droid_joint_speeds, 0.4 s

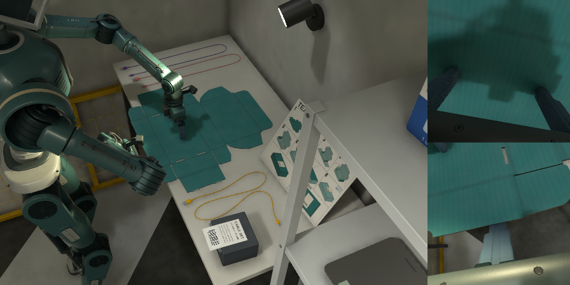R joints 53 28 -118 117 1 -85 114, 329 -84 820, 62 1 -78, 1 -100 0, 0. L joints 69 13 -101 70 74 -69 62, 484 44 835, 1 0 -100, 1 -100 0, 110. Torso joints 493. Base. Camera 124 -1141 2072, 27 62 -73, 92 -40 0

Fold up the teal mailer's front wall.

[0.16, 0.07, 0.14, 0.20, 0.25, -0.07, -0.15, 1.00, 0.01, 0.00, 0.00, 0.01, 0.00, -0.01, 0.00, 0.00, -0.004, 0.000, 0.000, 0.000]
